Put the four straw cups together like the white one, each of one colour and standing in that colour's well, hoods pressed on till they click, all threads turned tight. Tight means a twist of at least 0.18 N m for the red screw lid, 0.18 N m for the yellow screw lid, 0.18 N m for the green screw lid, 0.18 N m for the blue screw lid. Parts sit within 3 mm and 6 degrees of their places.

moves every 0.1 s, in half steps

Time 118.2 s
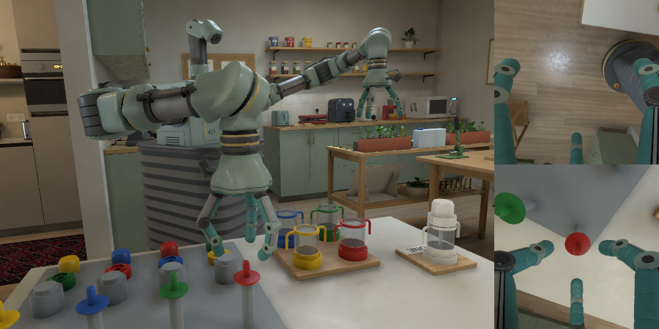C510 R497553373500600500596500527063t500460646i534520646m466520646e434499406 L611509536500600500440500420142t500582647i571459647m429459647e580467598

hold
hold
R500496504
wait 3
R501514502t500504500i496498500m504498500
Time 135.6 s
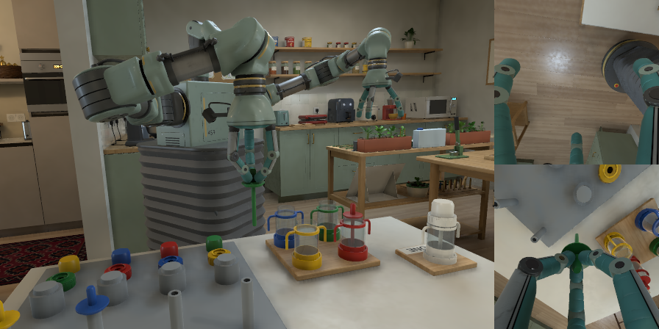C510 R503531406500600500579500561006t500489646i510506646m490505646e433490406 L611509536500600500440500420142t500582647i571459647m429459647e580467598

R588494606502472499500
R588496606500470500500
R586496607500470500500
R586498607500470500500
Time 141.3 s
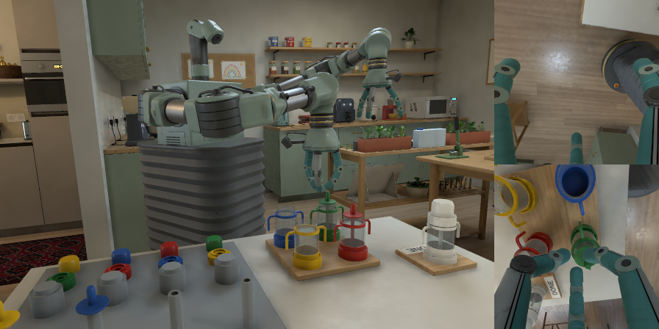C510 R544550456500600500542500591020t500482647i515509647m484509646e485503424 L611509537500600500440500420142t500582647i571459647m429459647e580466598

R408480415500522500500
R405484412500524500500
R404486410500524500500
R404488410500524500500
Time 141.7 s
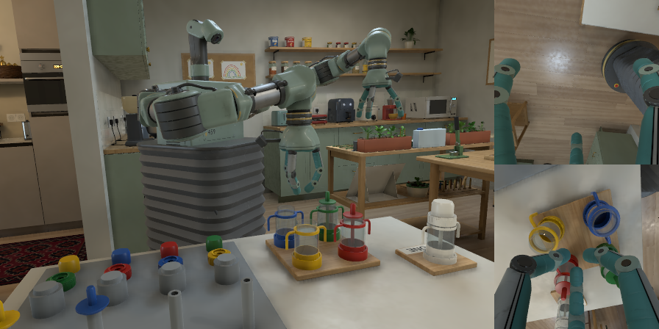C510 R528547440500600500555500584020t500482647i515509647m484509646e467502414 L611509536500600500440500420142t500582647i571459647m429459647e580466598

R404492410500522500500
R404494410501522502500
R404494410501522502500
R404494410500524500500
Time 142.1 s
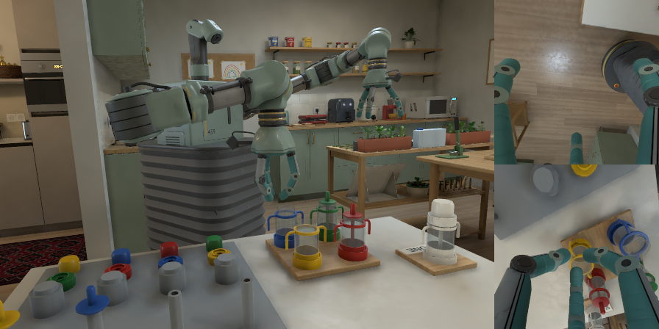C510 R511547424500600501566499575020t500482647i515509647m484509646e446501407 L611509536500600500440500420142t500582647i571459647m429459647e580466598

R404496410498524501500
R404498410498524501500
R405500412498524501500
R405500412500524500500
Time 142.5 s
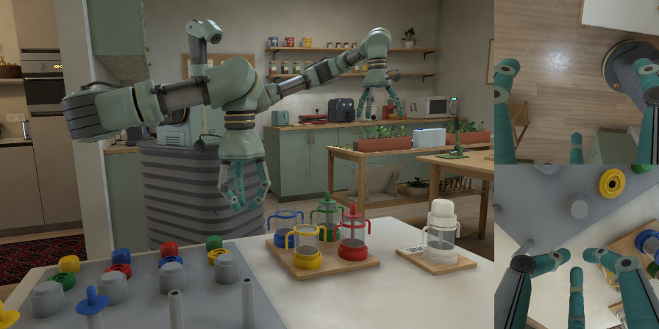C510 R494547408500600500576500564020t500482647i515509647m484509646e427500406 L611509536500600500440500420142t500582647i571459647m429459647e580466598

R405502412500524500500
R404502410500522500500
R404504410500522500500
R405504412498522501500
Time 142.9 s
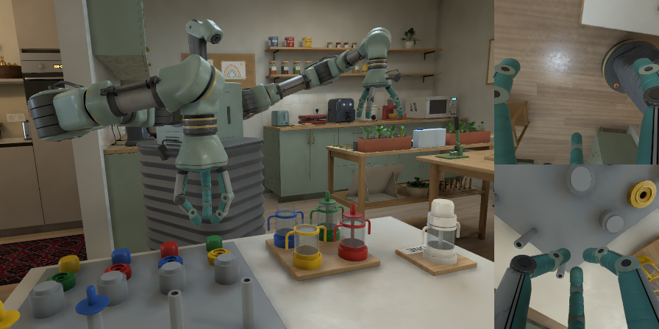C510 R477548392501600501585499553020t500482647i515509647m484509646e411499408 L611509536500600500440500420142t500582647i571459647m429459647e580466598

R405504412498524501500
R406504414498524501500
R405506412500524500500
R407508413500522500500
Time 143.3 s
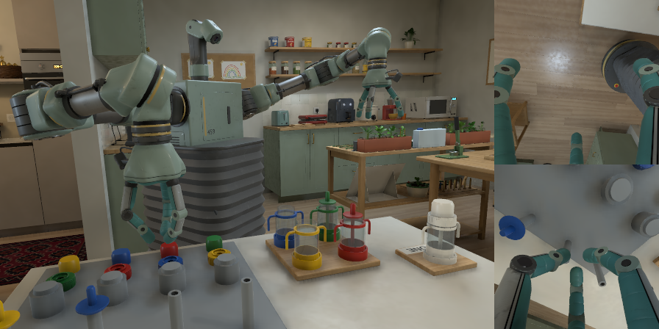C510 R461549376500600501592499540020t500482647i515509647m484509646e400498411 L610509536500600500440500420142t500582647i571459647m429459647e580467598

R408512415498522501500
R415512422498520501500
R426512432498518501500
R441510447498512501500
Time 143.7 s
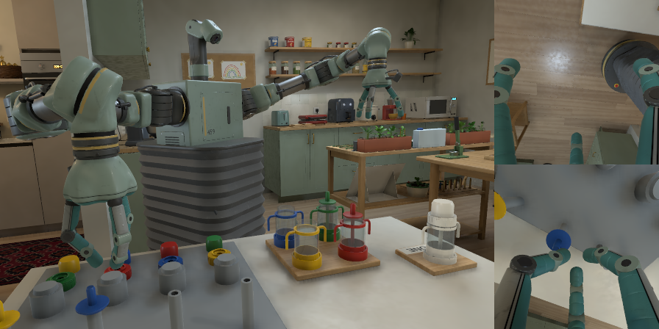C510 R446552362500600501596499529020t500482647i515509647m484509646e396498412 L610509536500600500440500420142t500582647i571459647m429459647e580467598

R456508461498506501500
R472506477
hold
hold
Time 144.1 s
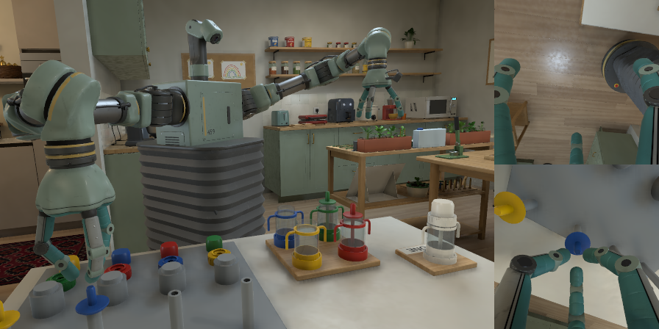C510 R441553358500600500596500527020t500482647i515509647m484509646e396499412 L610509536500600500440500420142t500582647i571459647m429459647e580467598

R499496503
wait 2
R499512503
R499530503
R500542504
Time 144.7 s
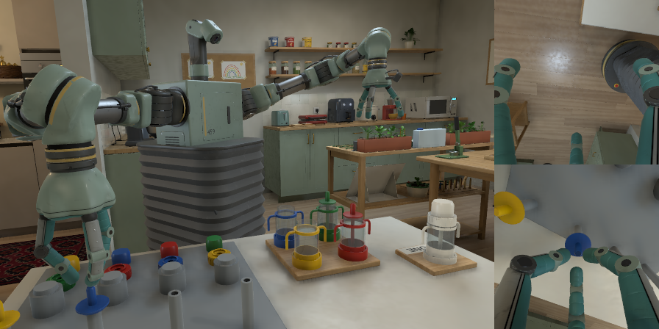C510 R441556358500600500596500527020t500482647i515509647m484509646e396499412 L610509536500600500440500420142t500582647i571459647m429459647e580466598

R500540504
R500532504
R499524503
R499512503
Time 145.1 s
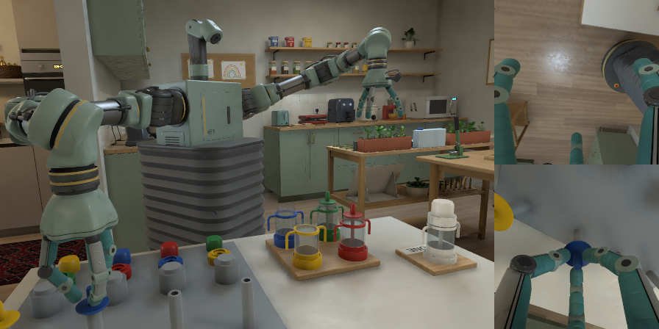C510 R441562358500600500596500527020t500482647i515509647m484509646e396501413 L610509536500600500440500420142t500582647i571459647m429459647e580466598

hold
hold
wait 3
R503496505
hold
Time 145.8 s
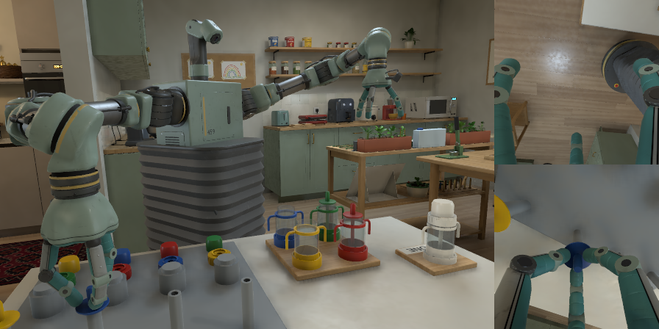C510 R441563358500600500596500527020t500482647i515509647m484509646e396501413 L610509536500600500440500420142t500582647i571459647m429459647e580466598

hold
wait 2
Rt500505500i496498500m504498500
hold
Rt500505500i496497500m504498500
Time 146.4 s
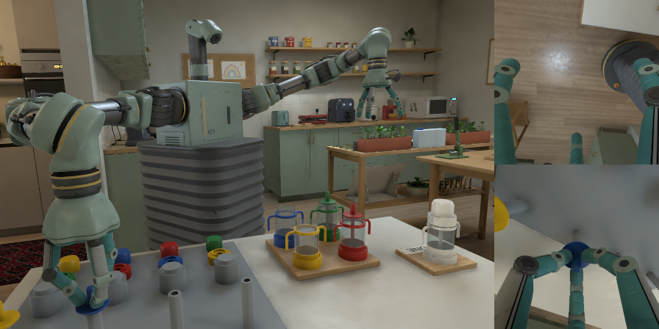C510 R442563358500600500596500527014t500486647i513508647m487508647e396501412 L610509536500600500440500420142t500582647i571459647m429459647e580466598

Rt500505500i496497500m504498500
Rt500505500i495497500m504498500
Rt500501499i498499499m501499499
Rt500505496i492495495m507495495
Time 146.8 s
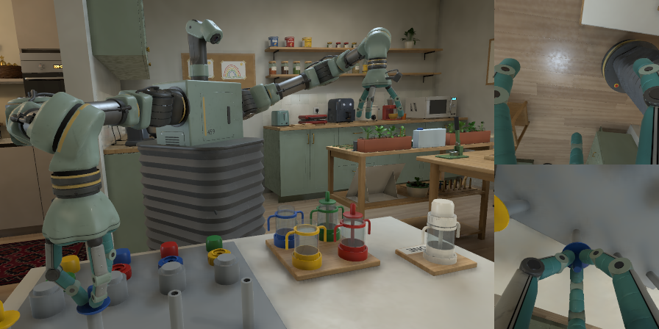C510 R442563358500600500596500527009t500489647i511506648m489507647e396501412 L610509536500600500440500420142t500582647i571459647m429459647e580466598

Rt500510494i486492491m513492491
Rt500513493i484491489m516491490
hold
hold
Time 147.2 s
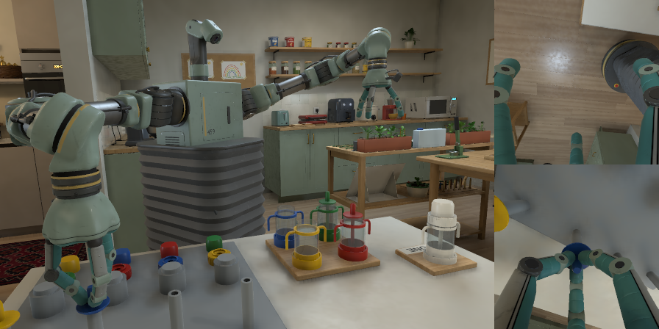C510 R442563358500600500596500527006t500489646i510506646m489506646e396501412 L610509536500600500440500420142t500582647i571459647m429459647e580467598

Ri485491491
hold
hold
R499474503
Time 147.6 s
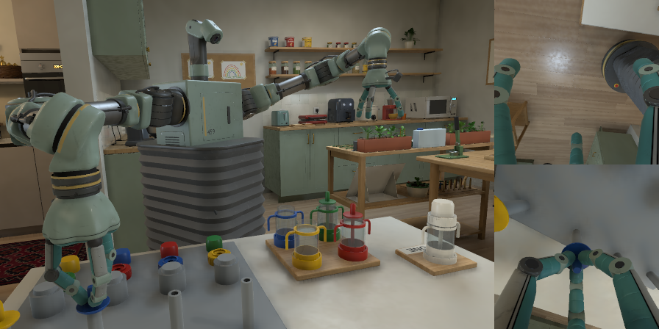C510 R442563358500600500596500527006t500489646i510505646m490506646e396501412 L610509536500600500440500420142t500582647i571459647m429459647e580466598

R499450503
R499418503
R500402504
R500398504
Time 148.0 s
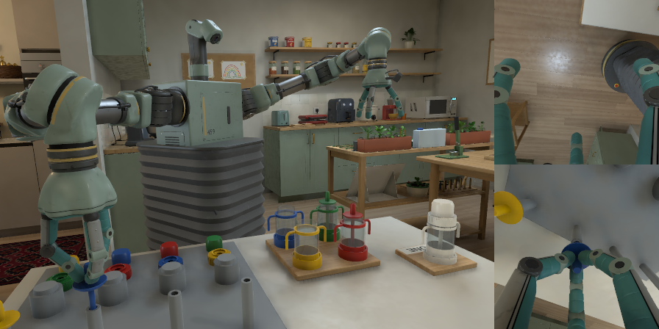C510 R441552358500600500596500527006t500489646i510505646m490506646e396498412 L610509536500600500440500420142t500582647i571459647m429459647e580466598

R504408507
R516428523500498500500
R532444544500492500500
R555456570500484500500
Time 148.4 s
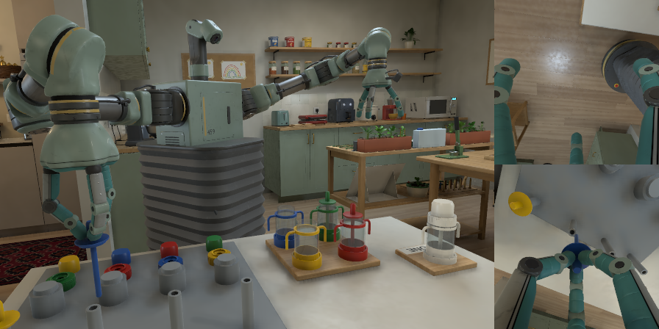C510 R444538361500600500596500529006t500489646i510505646m490506646e397495412 L610509536500600500440500420142t500582647i571459647m429459647e580466598

R570462589500478500500
R583470602500474500500
R586476607500472500500
R587482609503472501500
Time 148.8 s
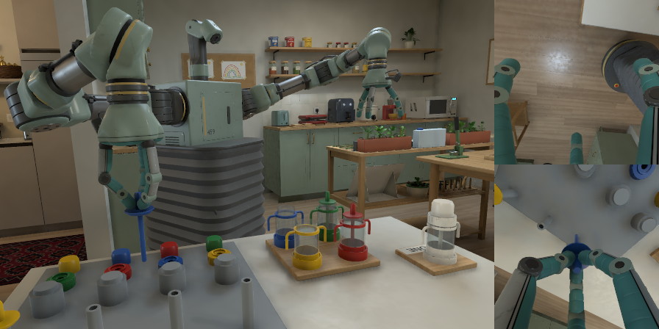C510 R456533375500600499591500541006t500489646i510505646m490506646e399494411 L610509536500600500440500420142t500582647i571459647m429459647e580466598

R586484607503472501500
R586486607502472499500e555496484
R586488607502472499500e564494483
R586490607500474500500
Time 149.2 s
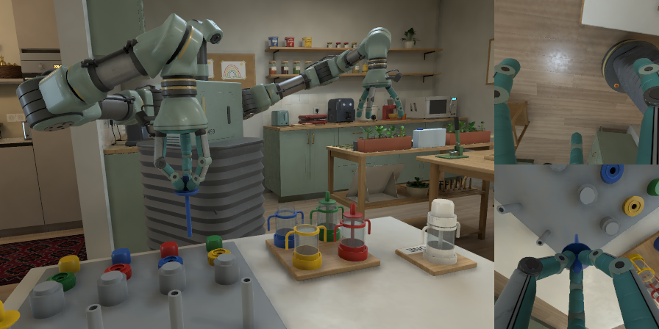C510 R471531393500600500583500556006t500489646i510505646m490506646e407493409 L611509536500600500440500420142t500582647i571459647m429459647e580466598

R586492607500474500500
R588494606502472499500
R588496606502472499500
R586498607502472499500
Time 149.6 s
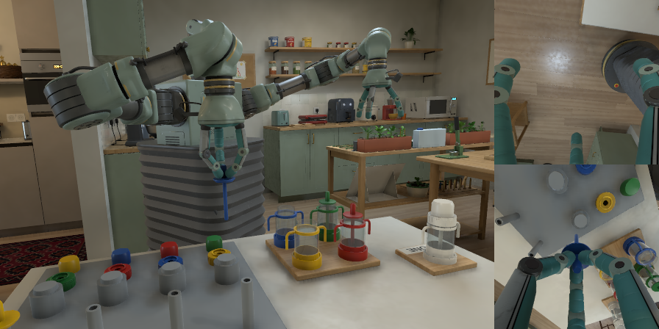C510 R489530414500600500571500570006t500489646i510505646m490506646e423493406 L611509536500600500440500420142t500582647i571459647m429459647e580466598

R586500607500472500500
R586502607502472499500
R586504607502472499500
R585506606502474499500
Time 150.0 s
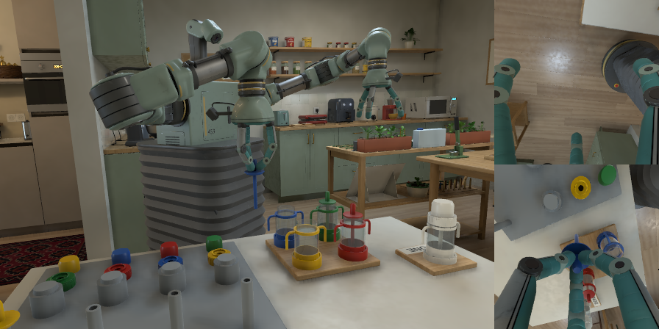C510 R503531431499600500560500580006t500489646i510505646m490506646e444494407 L611509536500600500440500420142t500582647i571459647m429459647e580466598

R583508602499474498500
R574510591499476498500
R562512578500480500500
R543512558502488499500
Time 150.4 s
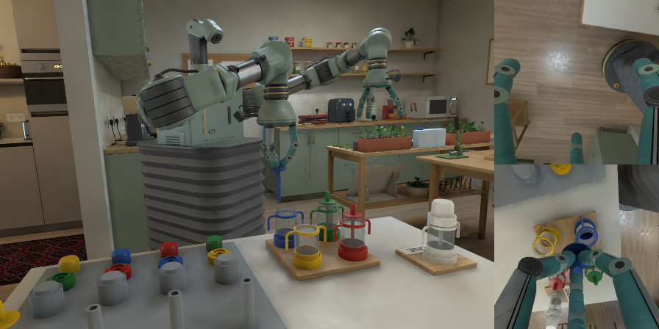C510 R519533450500600499545501589006t500489646i510505646m490506646e463495412 L611509536500600500440500420142t500582647i571459647m429459647e580466598

R530510540
R515506521
R505502509
hold
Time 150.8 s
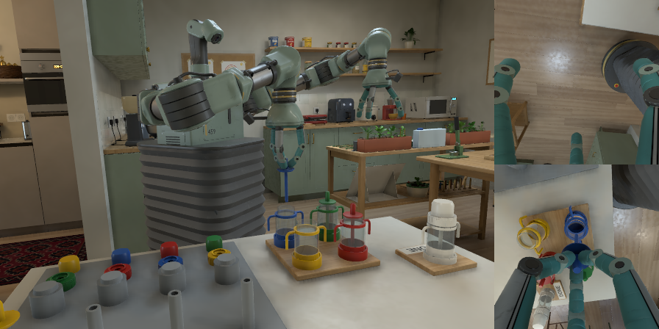C510 R523535455500600500543500590006t500489646i510505646m490506646e469497415 L611509536500600500440500420142t500582647i571459647m429459647e580466598

hold
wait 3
R496498498
hold
hold
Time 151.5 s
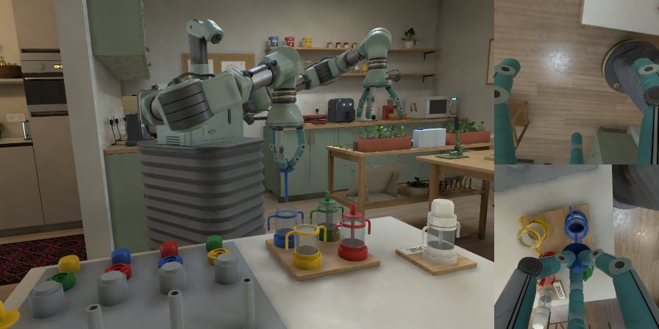C510 R523535455500600500543500590006t500489646i510505646m490506646e469497415 L611509536500600500440500420142t500582647i571459647m429459647e580466598

hold
R496518500
R496538500
R494566501
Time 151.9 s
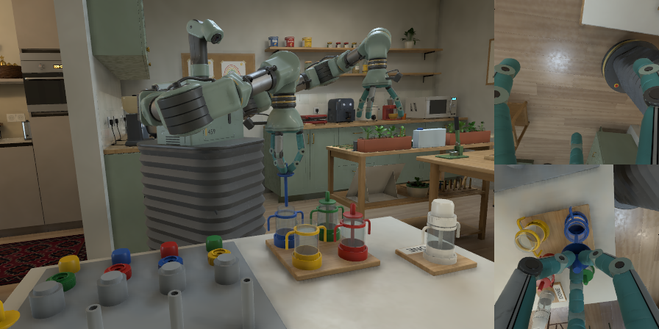C510 R523538455500600500543500590006t500489646i510505646m490506646e469499414 L611509537500600500440500420142t500582647i571459647m429459647e580466598

R496578500
R496580500
R497572499i485490490m515493491
R497558499
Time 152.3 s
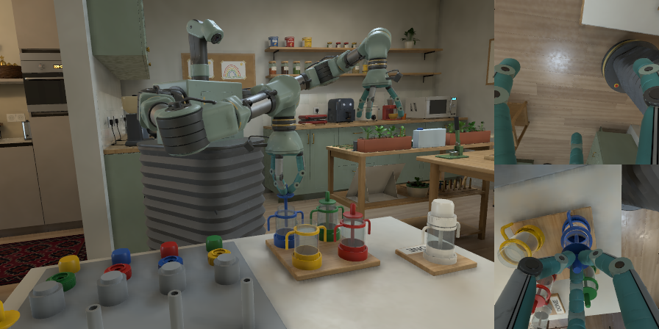C510 R522553455500600500543500590006t500489646i510505646m490506646e467508415 L611509536500600500440500420142t500582647i571459647m429459647e580466598

R497546499
R498530501
R497520502
R498510501
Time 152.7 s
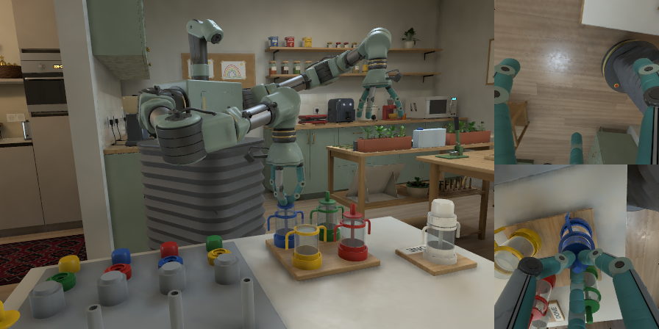C510 R522559455500600500543500590006t500489646i510505646m490506646e466513415 L611509536500600500440500420142t500582647i571459647m429459647e580466598

hold
R497502499
hold
Ri484492490m514491492
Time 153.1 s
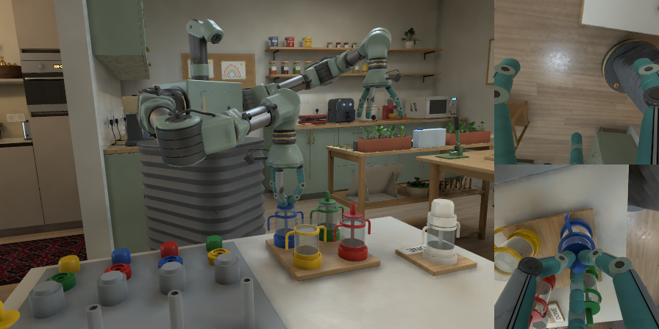C510 R522560455500600500543500590006t500489646i510505646m490506646e466514415 L611509536500600500440500420142t500582647i571459647m429459647e580466598

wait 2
Rt500506497i492495495m508496496
R498498501t500501500i500499500m501500500
Rt500498500i501501500m499501500
Rt500497500i502501500m498501500
Rt500496499i503502499m497502499
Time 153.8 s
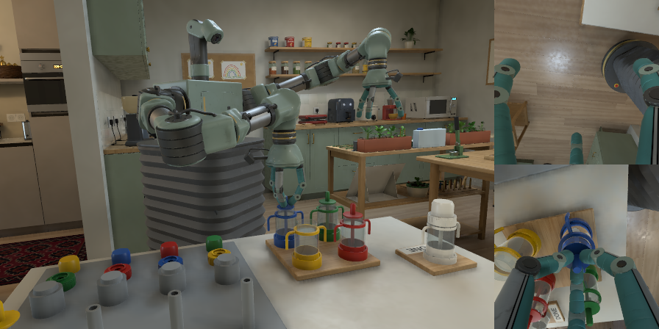C510 R522559455500600500543500590012t500486646i512506646m488507646e466514415 L611509536500600500440500420142t500582647i571459647m429459647e580466598

Ri503502500
Rt500497500m498501500
Rm498501501
Ri501501500
R497496499
R497488499
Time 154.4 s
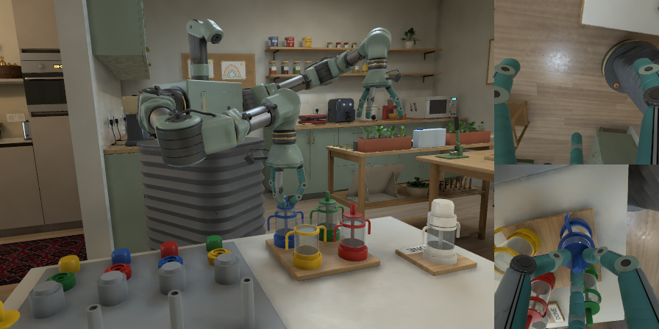C510 R522560455500600500543500590018t500483646i515508646m485509646e466514415 L611509536500600500440500420142t500582647i571459647m429459647e580466598

R497472499t500499500
R491458493
R481452483
R461456465500506500500
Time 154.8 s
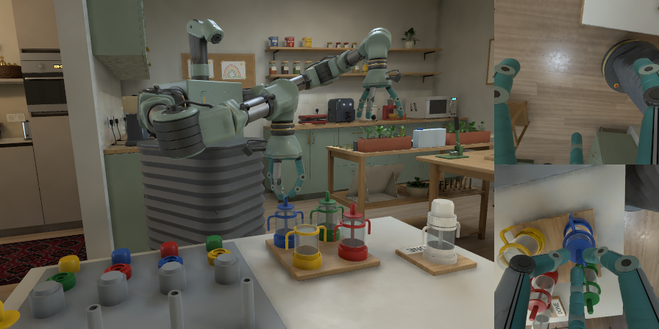C510 R521554454500600500543500590019t500482646i515509646m485509646e465510414 L611509536500600500440500420142t500582647i571459647m429459647e580466598

R440464445500512500500
R420472426500518500500
R409478416500520500500
R405482412500522500500
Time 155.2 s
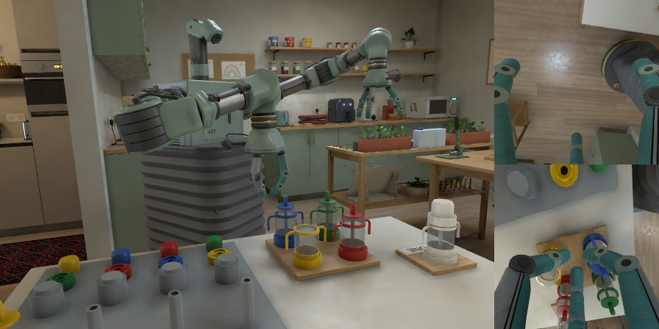C510 R510549442500600500551500586019t500482646i515509646m485509646e450506409 L611509536500600500440500420142t500582647i571459647m429459647e580466598

R405486412500522500500
R405490412500522500500
R406492411501522502500
R405494409499522503500
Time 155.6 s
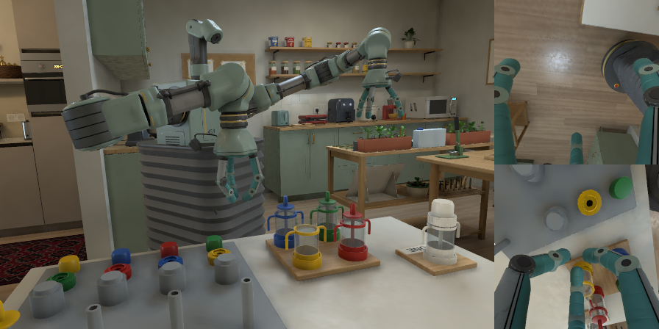C510 R491547424500600501564499577019t500482646i515509646m485509646e427504406 L611509536500600500440500420142t500582647i571459647m429459647e580466598

R405494409498522501500
R405496412498522501500
R405496412500522500500
R405498412500522500500
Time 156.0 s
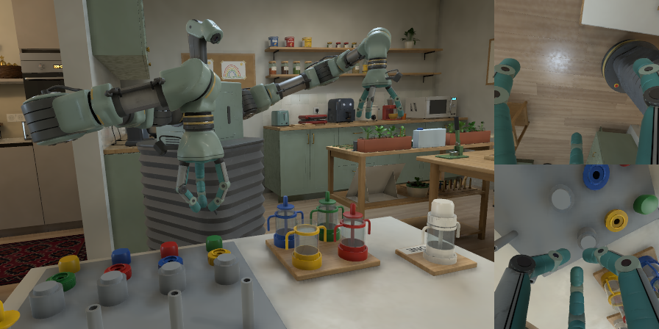C510 R474546408500600501573500568019t500482646i515509646m485509646e407501409 L611509536500600500440500420142t500582647i571459647m429459647e580466598

R406500411500522500500
R406500411498522501500
R406502411498522501500
R405502412498522501500
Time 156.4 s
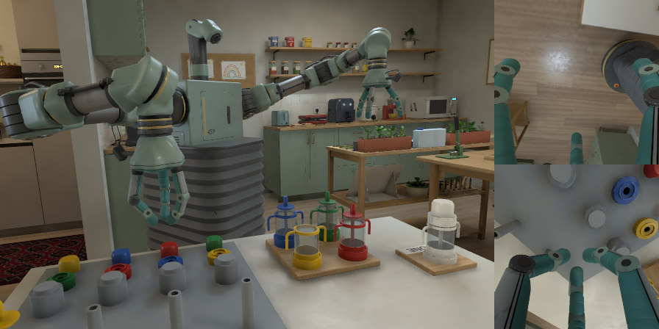C510 R457547392500600500582500557019t500482646i515509646m485509646e393498414 L610509536500600500440500420142t500582647i571459647m429459647e580466598

R406502414498522501500
R406502414498522501500
R407504413498522501500
R406506411500522500500
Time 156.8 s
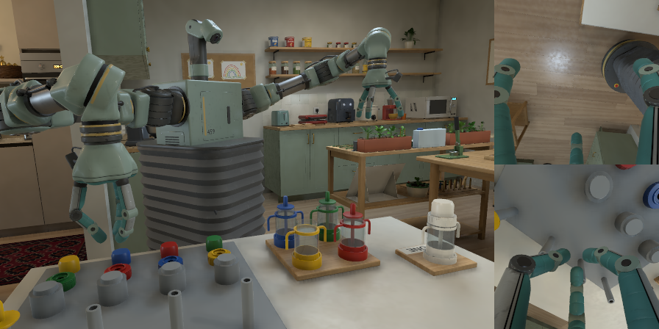C510 R441548376500600501589500546019t500482646i515509646m485509646e385496418 L610509536500600500440500420142t500582647i571459647m429459647e580466598

R406508411500522500500
R407508413498522501500
R409510416498522501500
R418510423498520501500
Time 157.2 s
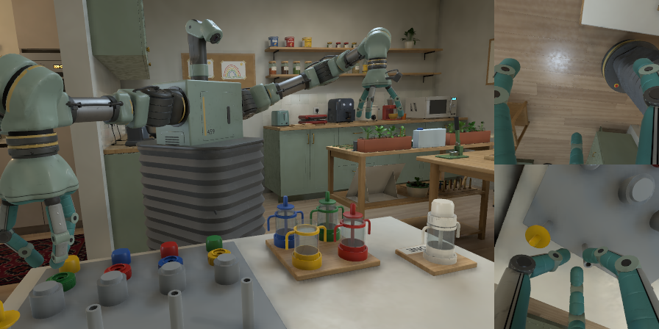C510 R424550360500600501594500533019t500482646i515509646m485509646e384496418 L610509536500600500440500420142t500582647i571459647m429459647e580466598

R428512433498516501500
R444512447498510501500
R457510462
R472504477498502501500
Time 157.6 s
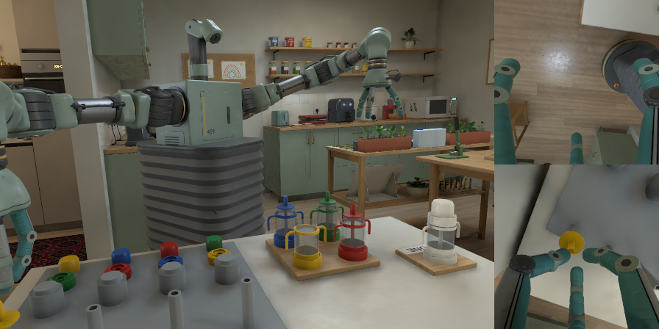C510 R414553351500600501596500527019t500482646i515509646m485509646e388498416 L610509536500600500440500420142t500582647i571459647m429459647e580466598

R485500490
hold
hold
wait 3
R503496505
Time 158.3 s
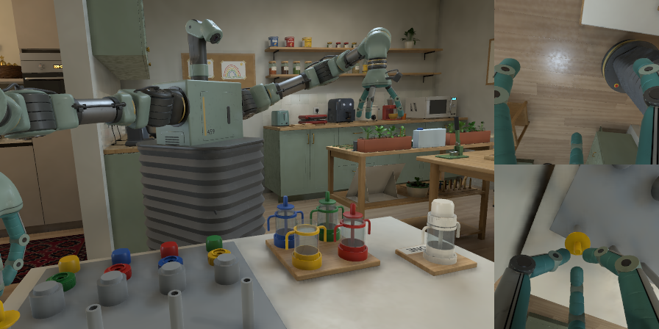C510 R413553350500600500596500527019t500482646i515509646m485509646e389498416 L610509536500600500440500420142t500582647i571459647m429459647e580466598

hold
hold
R500496504
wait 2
R500512504
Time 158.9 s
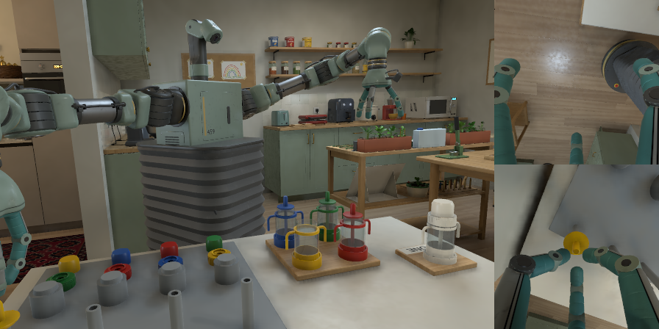C510 R414553350500600500596500527019t500482646i515509646m485509646e388498416 L610509536500600500440500420142t500582647i571459647m429459647e580466598

R499528505
R499542505
R499542503
R499534503
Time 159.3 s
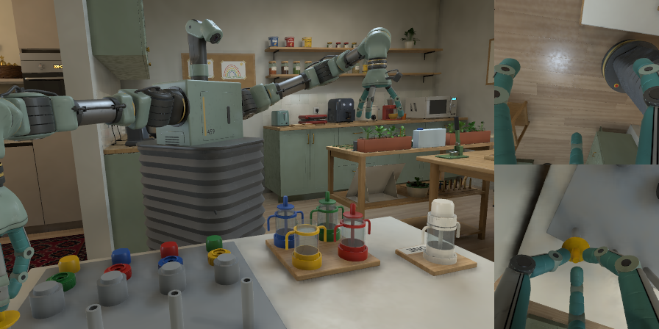C510 R414560350500600500596500527019t500482646i515509646m485509646e388499416 L610509536500600500440500420142t500582647i571459647m429459647e580466598

R499524503
R499512503
hold
hold
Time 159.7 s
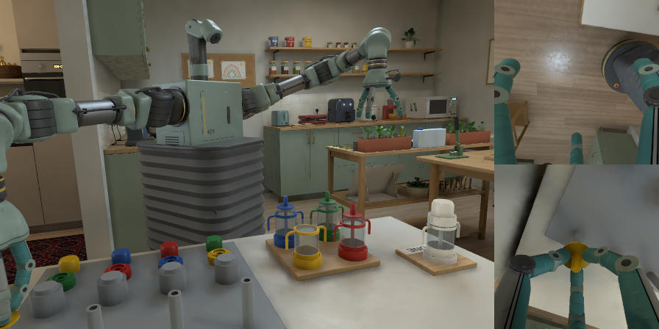C510 R414563350500600500596500527019t500482646i515509646m485509646e388500416 L610509536500600500440500420142t500582647i571459647m429459647e580466598

hold
Rt500503500i497499500m503498500
Ri496498500m504497500
Rt500504501m504497500
Rt500504501i496498500m504497500
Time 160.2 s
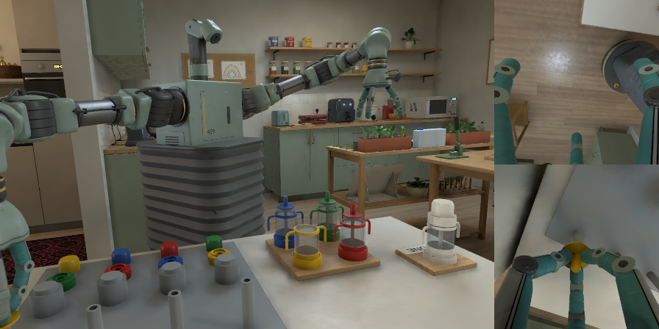C510 R414563350500600500596500527013t500485646i513507646m488507647e388500416 L610509536500600500440500420142t500582647i571459647m429459647e580466598

Rt500504500i496498500m504498500
Rt500501500i498499500m501500500
Rt500505497i494496496m507496496
Rt500510495i488493493m513493492
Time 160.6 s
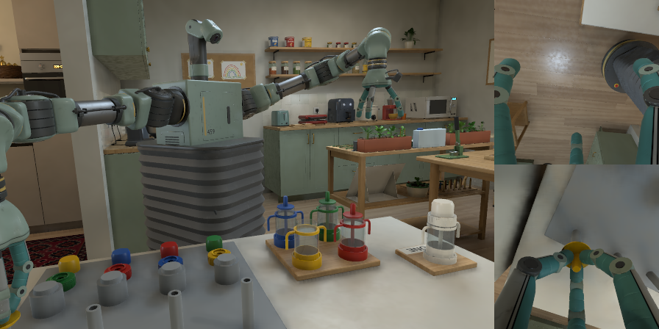C510 R414563350500600500596500527009t500487647i511506647m490506647e388500416 L610509536500600500440500420142t500582647i571459647m429459647e580466598

Rt500513493i484491490m517490489
Ri485491490
Rm515491490
hold
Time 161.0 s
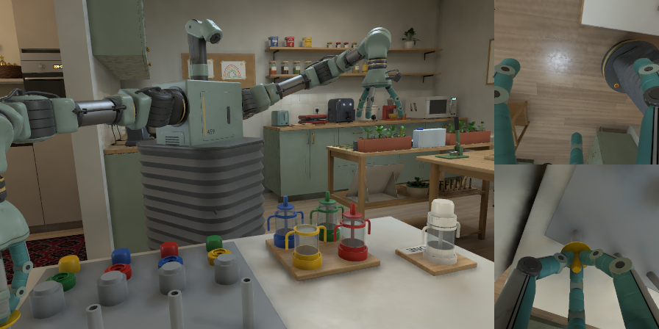C510 R414563350500600500596500527006t500488646i510506646m491505646e388500416 L610509536500600500440500420142t500582647i571459647m429459647e580466598

hold
R500474504
R499450503
R499418503
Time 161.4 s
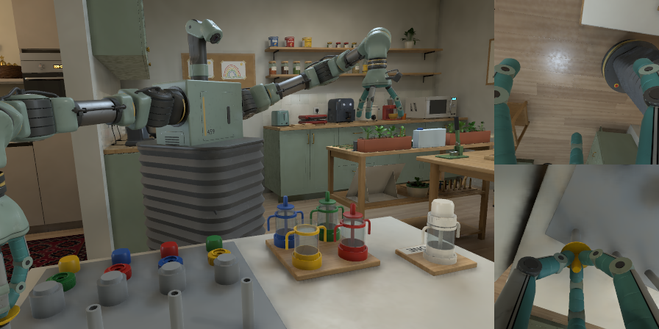C510 R414560350500600500596500527006t500488646i510506646m491505646e388499416 L610509536500600500440500420142t500582647i571459647m429459647e580466598

R499402503
R500398504
R507408508
R523428519500498500500
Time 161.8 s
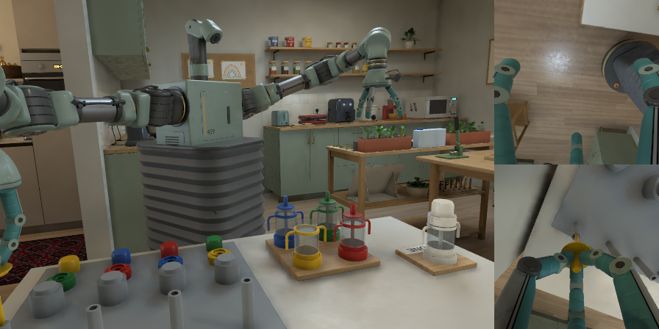C510 R414544350500600500596500527006t500488646i510506646m491505646e389496416 L610509536500600500440500420142t500582647i571459647m429459647e580466598

R544446532500496500500
R573458550500492500500
R593464564500488500500
R609472575500486500500
